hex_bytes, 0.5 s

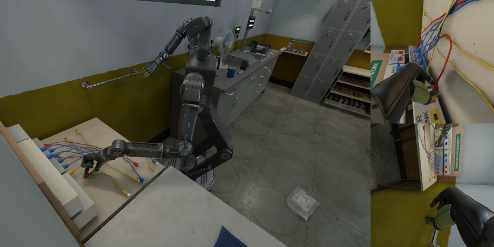R -274 516 1276, -66 73 16, -22 1 -98, 13, tips 15 27 125, 15 67 125, 6 44 74, -10 40 66, -22 39 59. L -407 713 502, -42 73 -55, 80 0 -60, 4, tips 16 -34 124, 16 -59 125, 7 -46 62, -10 -43 56, -22 -42 51. Base. Camera 763, 5 59 80, 100 -9 0

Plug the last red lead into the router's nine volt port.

800800800800800800DDE80080080080080080080080080080080080080080080073980A87281380C83DFF87FD7F47F9800800800800800800800800800800800800800800800
